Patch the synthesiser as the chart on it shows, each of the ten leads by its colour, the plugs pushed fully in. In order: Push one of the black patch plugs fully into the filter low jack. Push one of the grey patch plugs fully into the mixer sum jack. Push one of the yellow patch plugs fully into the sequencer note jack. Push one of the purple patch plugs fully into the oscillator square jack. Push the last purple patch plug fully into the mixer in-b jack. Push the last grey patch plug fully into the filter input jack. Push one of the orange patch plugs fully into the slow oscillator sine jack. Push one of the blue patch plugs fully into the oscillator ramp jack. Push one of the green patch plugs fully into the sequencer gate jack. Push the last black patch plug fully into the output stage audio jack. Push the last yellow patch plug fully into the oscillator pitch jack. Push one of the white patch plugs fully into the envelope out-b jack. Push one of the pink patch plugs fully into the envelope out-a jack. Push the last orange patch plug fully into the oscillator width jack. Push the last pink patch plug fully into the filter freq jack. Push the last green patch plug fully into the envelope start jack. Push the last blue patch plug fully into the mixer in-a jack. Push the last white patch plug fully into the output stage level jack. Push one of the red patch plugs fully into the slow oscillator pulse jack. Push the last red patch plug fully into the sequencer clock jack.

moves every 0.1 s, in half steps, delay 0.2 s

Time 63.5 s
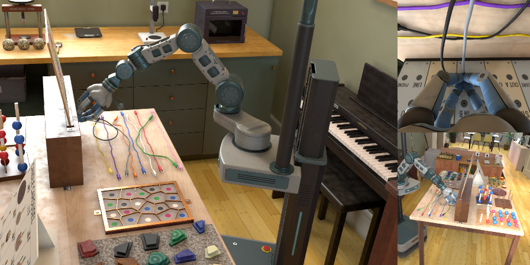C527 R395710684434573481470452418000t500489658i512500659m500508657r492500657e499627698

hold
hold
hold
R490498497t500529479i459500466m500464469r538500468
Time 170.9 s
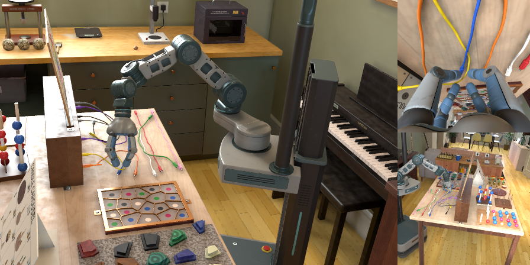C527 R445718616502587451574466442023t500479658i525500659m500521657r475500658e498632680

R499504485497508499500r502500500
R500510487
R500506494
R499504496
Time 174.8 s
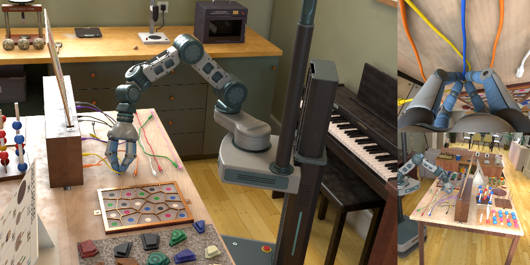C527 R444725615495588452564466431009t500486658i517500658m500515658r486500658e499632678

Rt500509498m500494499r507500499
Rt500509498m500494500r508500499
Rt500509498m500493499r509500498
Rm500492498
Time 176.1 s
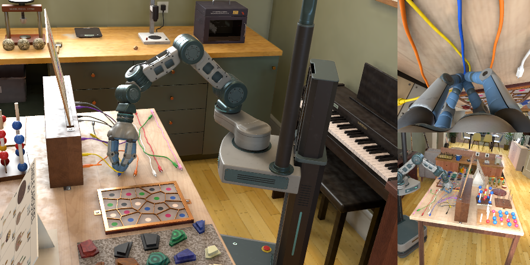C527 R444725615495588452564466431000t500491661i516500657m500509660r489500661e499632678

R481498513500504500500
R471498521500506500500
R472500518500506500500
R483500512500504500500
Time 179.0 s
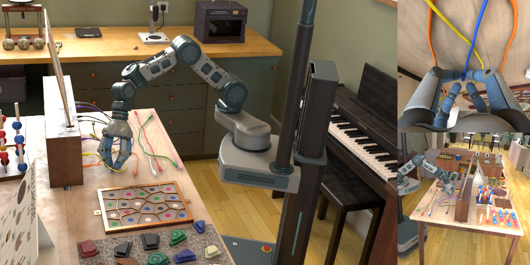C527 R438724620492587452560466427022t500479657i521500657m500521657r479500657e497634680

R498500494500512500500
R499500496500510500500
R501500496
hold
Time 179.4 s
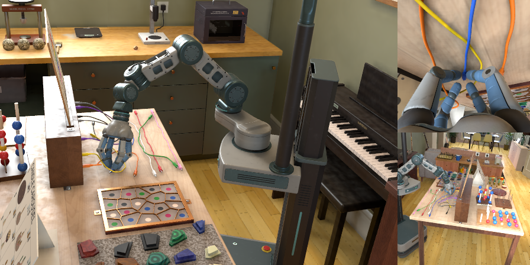C527 R437724618488587453553466422022t500479657i521500657m500521657r479500657e499633679

Rr500500501
R500500500
hold
Rt500505500i495500500m500495500r506500500
hold
Rt500505500i495500500m500495500r506500499
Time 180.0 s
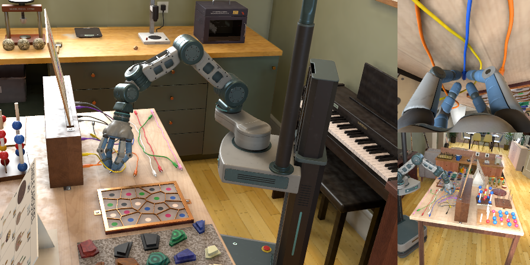C527 R437724618487587453552466422022t500479657i521500657m500521657r479500658e499633679

Rt500505500i495500500m500495500r506500500
Rt500505500i495500500m500495500r505500500
Rt500506500i495500500m500495500r505500500
Rt500506500i494500500m500495500r506500500
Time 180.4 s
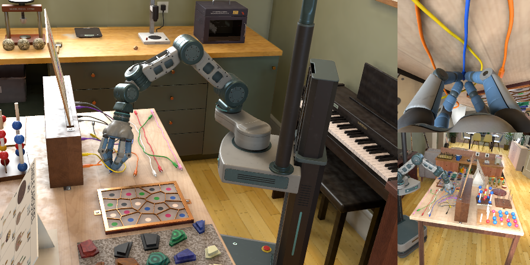C527 R437724618487587453552466422011t500485658i516500658m500515658r486500657e499633679

Rt500507499i492500499m500494500r506500500
Rt500509498i491500498m500493499r507500499
Rt500510498i490500498m500492499r509500498
Rt500510497i489500497m500491498
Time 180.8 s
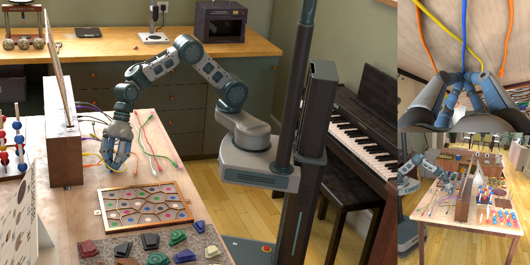C527 R437724618487587453552466422005t500488660i514500660m500512659r489500659e499633679

Ri488500497
Rt500515493i482500491m500484492r517500491
Rt500521489i473500484m500475485r526500485
Rt500526485i466500478m500468479r533500478
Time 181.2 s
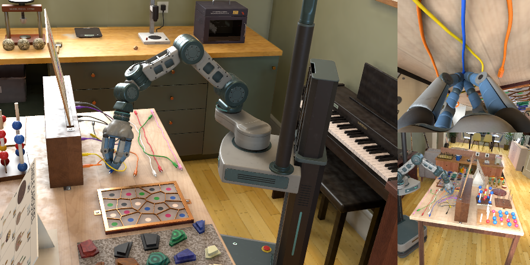C527 R437724618487587453552466421003t500489661i513500662m500511661r490500661e499632679

hold
hold
Rt500525485
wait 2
R499502498t500530480i460500470m500462471r540500470
R500500500t500532479i459500468m500460469r542500468
R502498506500502500500i458500467m500460468r542500467
R505492515t500532478
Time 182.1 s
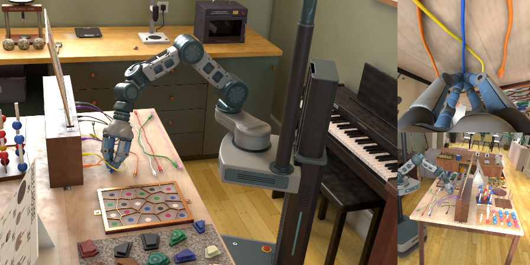C527 R437724618487587453552466421000t500490661i511500661m500509660r491500661e499632679

R509474526500504500500t500527483i465500475m500467476r535500475
R511454532500510500500t500521488i473500483m500475484r527500483
R512428528500518500500t500520489i475500485m500477486r524500485
R512410521500524500500m500477486
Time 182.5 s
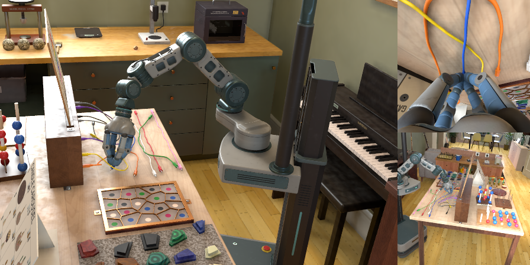C527 R438720622486587454549466420000t500490661i511500661m500509660r491500661e501631681

R507412521500530500500t500522487i472500482m500473483r528500482
R503426520502534499500t500525485i468500479m500470480r532500479
R497446522502536499500t500527484i465500476m500467477r535500476
R495464523500536500500t500529482i462500473m500464474r538500473
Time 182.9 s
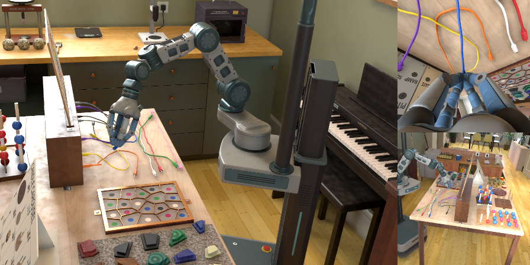C527 R440703627476587457533466412000t500490661i512500661m500509660r491500661e513622686

R494476525500538500500t500530481i461500471m500463472r539500471
R492484526500538500500t500531479i459500469m500461470r541500469
R490490525500536500500t500532478i458500467m500460468r542500467
R485496524500536500500t500530481i461500471m500463472r539500471
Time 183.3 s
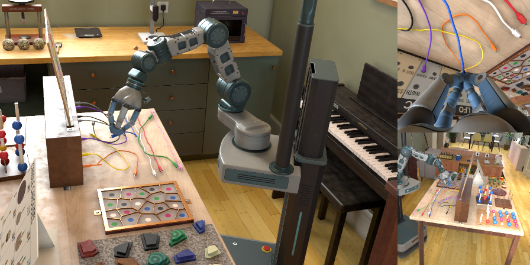C527 R439695633466587465508466406000t500490661i512500661m500508660r491500661e521618687

R481502524500538500500t500524485i469500479m500471480r531500479
R476510521500538500500t500520489i475500485m500478486r524500485
R464526519502536499500
R450544515502534499500m500477486e462524475
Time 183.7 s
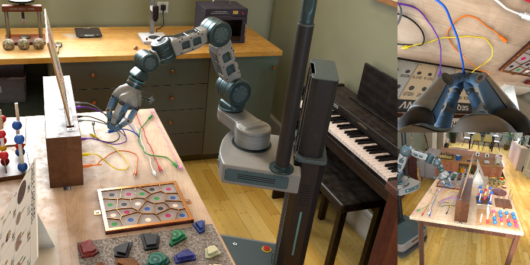C527 R435695638458587475482465408000t500490661i512500661m500509660r491500661e523616687

R432556505500526500500t500521488i473500483m500475484r527500483
R422556495501518502500t500524486i470500480m500471481r531500480
R428544489501510502500t500526484i466500477m500468478r534500477
R446528485t500528482i463500474m500465475r537500474
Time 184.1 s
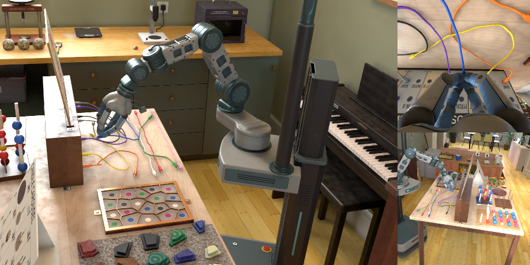C527 R423704641454588485462466414000t500490661i512500661m500509660r491500661e515621681

R463510490t500530480i460500471m500462472r540500470
R475504494t500532479i458500468m500460469r542500468
R483500493
R490500497t500527483i464500475m500467476r535500475
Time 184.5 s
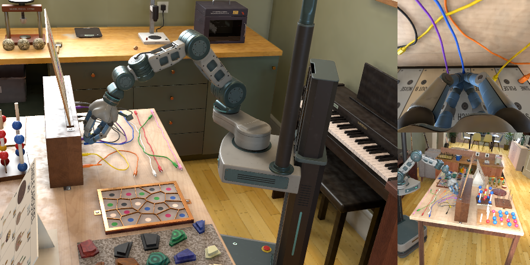C527 R412710638454588487460466415000t500490661i512500661m500508660r491500661e504627676

R495498498t500521488i473500483m500475484r527500483
Rt500520489i475500485m500478486r525500485
hold
Rm500477486
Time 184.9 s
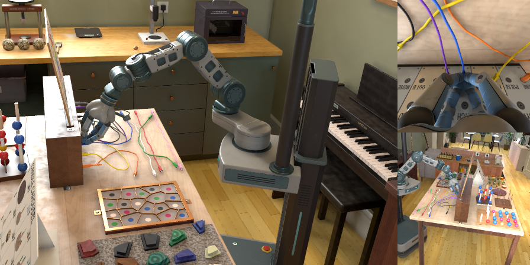C527 R410710638453588487460466415000t500490661i512500661m500509660r491500661e502628675

Rt500522487i471500482m500473483r529500482
Rt500524486i469500480m500471481r532500480
R497500499t500525485i467500479m500469480r533500478
Rt500526485i466500478m500468479r534500477
R497500499t500526484i466500477m500468478
R497500499
hold
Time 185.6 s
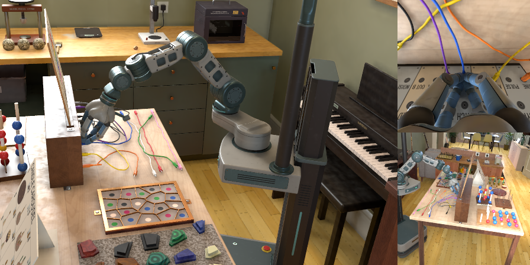C527 R410710638453587487460466415000t500490661i512500661m500509660r491500661e502628675

R496500499499500503500t500528483i464500475m500466476r536500474
R495500498498500507500t500530480i460500471m500462472r540500470
R495500498494500519500t500533477i457500466m500459467r543500465
R495500498490500531500t500536474i454500461m500456462r546500460
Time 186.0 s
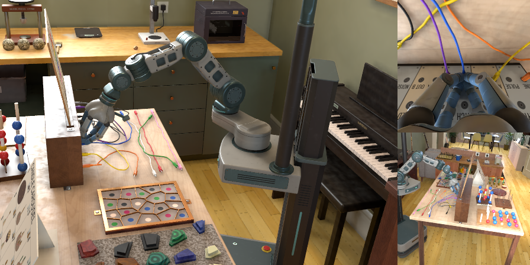C527 R410710638453587487460466415000t500490661i512500661m500508660r491500661e502628675

R496500501490500537500t500538472i451500457m500454458r549500456
R496500499490500537500
R489498498492500526500
R482496498
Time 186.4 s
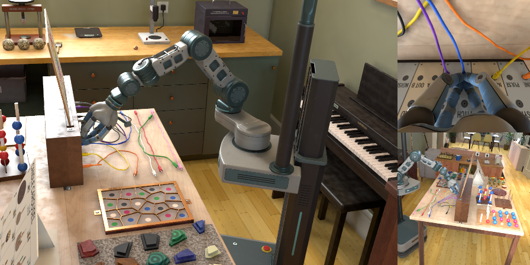C527 R409710637438576483467455417000t500490661i512500661m500508660r491500661e507627677

R477496495500500500500
R475496496502500495500
R477496495501500497500
hold
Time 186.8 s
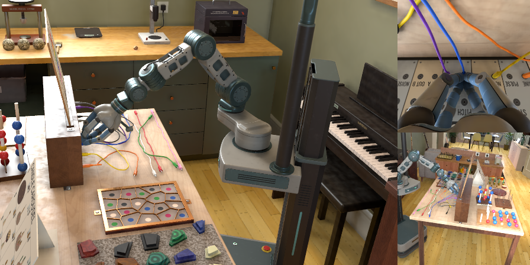C527 R409710637432571481471450418000t500490661i512500661m500508660r491500661e509627677

hold
R489498500t500536474i452500458m500455459r548500457
R498498501t500526482i462500471m500466472r536500471
R501500502t500507491i487500488m500491489r510500489
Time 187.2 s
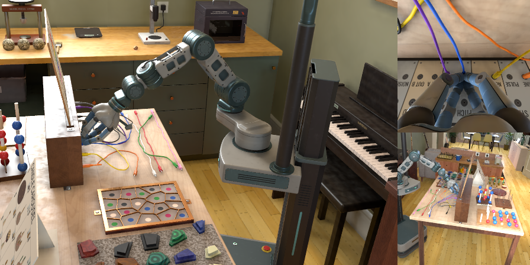C527 R409710637435574482470453417000t500490661i512500661m500508660r491500661e508627677

R503500501t500489498i507500496m500510497r490500497
R507498502t500488499i510500497m500512499r488500498
R515496506t500490499i510500499r490500500
R524488509t500496499i506500500
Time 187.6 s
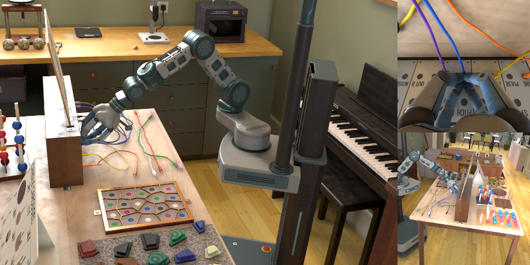C527 R409710637433572481471451418005t500487658i513500658m500511657r489500658e508627677

R536480511t500501499i501500500
R556460514499496498500
R572446517499490498500
R576454512501478497500
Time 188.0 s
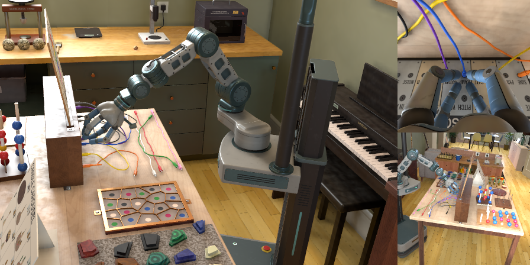C527 R414707639433572481471451418023t500478657i522500657m500520658r479500658e513624679

R570476505502468495500i500500501
R557494499502462493500
R550502497502460495500
R548506498504460494500
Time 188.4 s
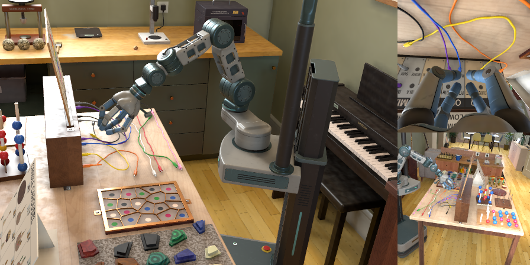C527 R429699641437573472482452414022t500479657i521500657m500521658r479500658e527617688

R547506496504462494500
R547506496502462495500
R547504496502462495500
R547504496504460494500
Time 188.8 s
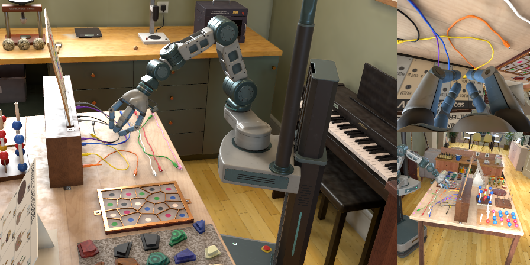C527 R440699640450576459505455411022t500479657i521500658m500521658r479500658e531616693

R547506494505460496500
R547506494503462497500
R547506496503462497500e495510510
R547506496505462496500
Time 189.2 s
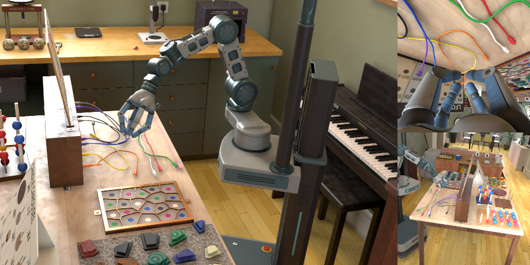C527 R451701639465578449529457415022t500479657i521500658m500521658r479500658e531616696

R547506496505462496500
R547508494506462498500
R547510494506462498500
R549510496506462498500
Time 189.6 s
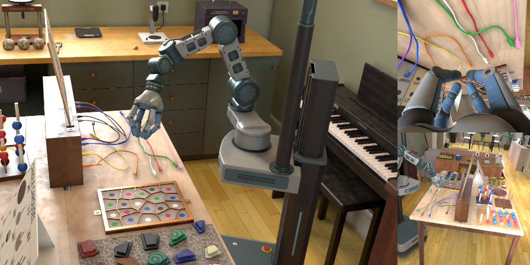C527 R461702638482581444550459424022t500479657i521500658m500521658r479500658e530617697

R549510496504462499500
R549510496504462499500
R549510496506462498500
R547512494506462500500
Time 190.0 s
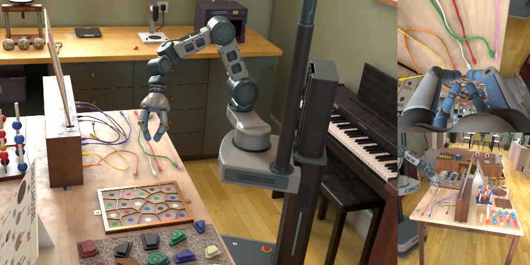C527 R472704637498583444570461440022t500479657i521500658m500521658r479500658e529618697

R549512494504462501500
R551514493504462501500
R550516491504464501500
R542520486504472501500
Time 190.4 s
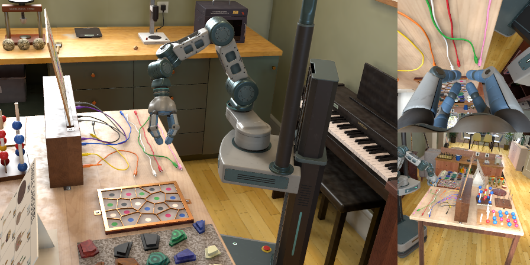C527 R483706636513585449584463460022t500479657i521500658m500521658r479500658e528618695

R533522484503482501500
R519518487502492499500
R507510491
R502506493500500500500
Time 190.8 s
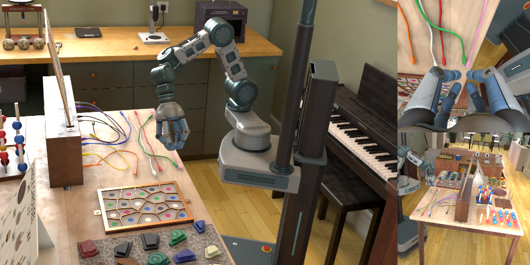C527 R492711633522587455591465477022t500479657i521500658m500521658r479500658e527618693

hold
hold
R500500500
hold
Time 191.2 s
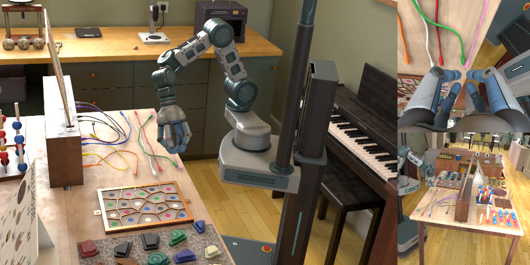C527 R494712632523587456591465478022t500479657i521500658m500521658r479500658e526618692

hold
R497516499501496502500
R496534499503490501500
R496548499503488501500
R494550500503492501500
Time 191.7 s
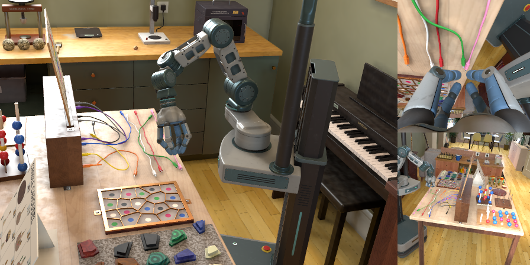C527 R493715632523587457592465480022t500479657i521500658m500521658r479500658e526619691

R498538501500496500500
R498520501500498500500e495512498
R500508500
R500504500
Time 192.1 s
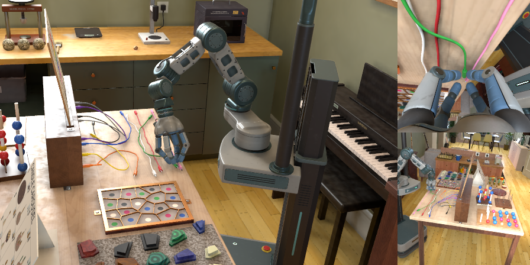C527 R492723632526587459593465485022t500479657i521500658m500521658r479500658e520622688

R500504500
R503502501
hold
R503502501
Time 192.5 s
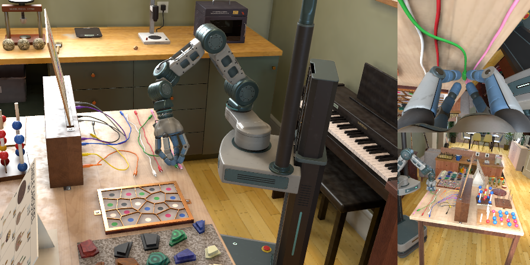C527 R492724632526588459593466485022t500479657i521500658m500521658r479500658e520623688

hold
hold
hold
Rt500504501i495500500m500495500r506500500
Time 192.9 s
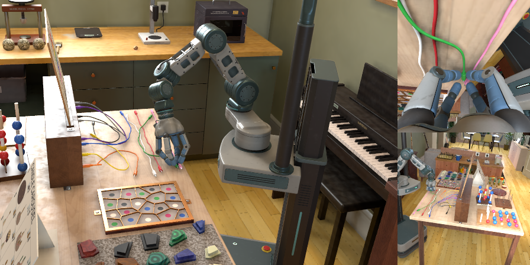C527 R493725632526588459593466485022t500479657i520500658m500521658r479500658e520623688

R500498500
Rt500505500i495500500m500495500r506500500
R500498500500498500500t500506500i495500500m500495500r506500500
Rt500506500i495500500m500495500r506500500
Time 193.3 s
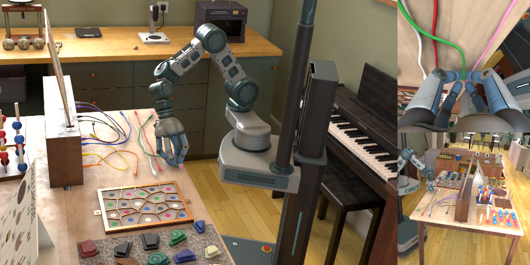C527 R493724632526588459593466485015t500483658i517500658m500517658r484500658e520623688

Rt500506500i494500500m500495500r506500500
Rt500507499i493500499m500494500r506500499
Rt500508499i492500499m500494500r506500499
Rt500506497i494500497m500496498r505500498
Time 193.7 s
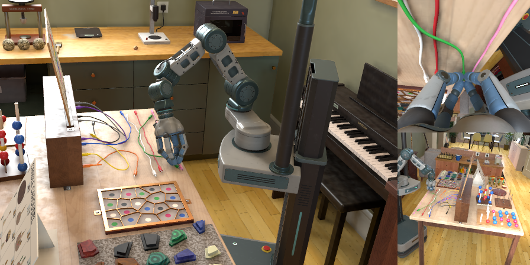C527 R493724632526588459593466486006t500487659i514500659m500512658r489500659e520623688

Rt500513493i484500491m500486492r516500492
Rt500519489i474500484m500477485r525500485
Rt500522487i470500481m500473482r529500481
Rr528500482
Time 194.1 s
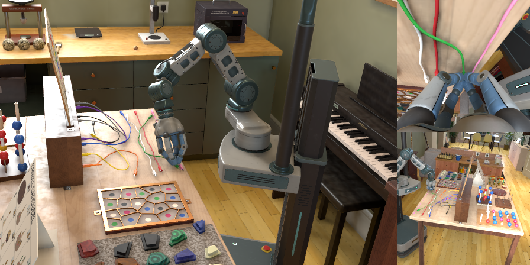C527 R493724632526588459593466486002t500489659i512500659m500510658r490500659e520623688

Rt500518490i476500486m500479487r522500486
Rt500513494i483500492m500486493r515500492
Ri484500492m500487493
Rr515500492
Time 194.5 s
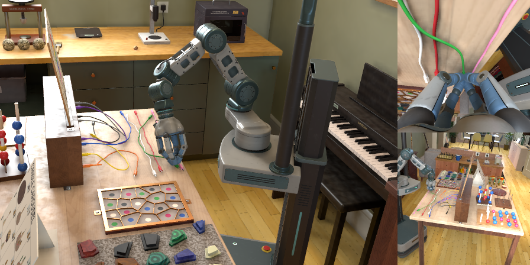C527 R493724632526588459593466486002t500489659i512500659m500510658r491500659e520623688

hold
hold
Rt500514492i482500490m500484491r517500490
Rt500516491i479500488m500481489r520500488
Ri478500488r521500488
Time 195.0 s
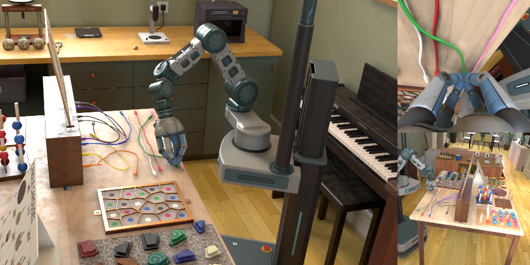C527 R493724632526588459593466486002t500489660i512500660m500510658r491500659e520623688

R500498500m500481489
Ri478500487
R500496500
R500490500
R497480499500502500500
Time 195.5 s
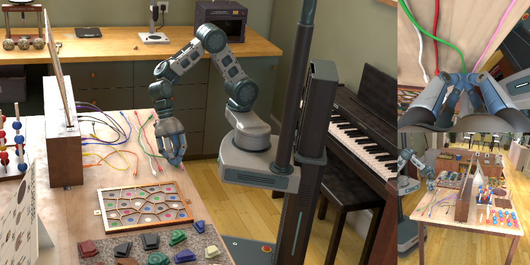C527 R493724632526588459593466486002t500489660i512500660m500510658r491500659e520623688

R491468499500508500500
R481458500500516500500
R470458500500526500500
R460464499500534500500
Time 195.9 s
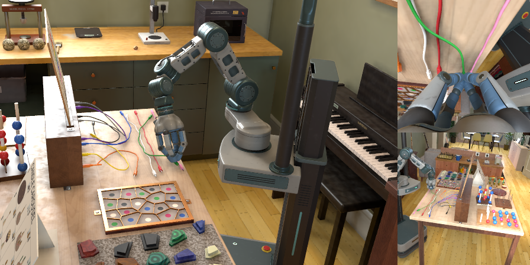C527 R492720632525588459592466483002t500489660i512500660m500510658r491500659e522622689

R454472497500536500500
R455478499500536500500
R455480499500538500500
R455480499500538500500
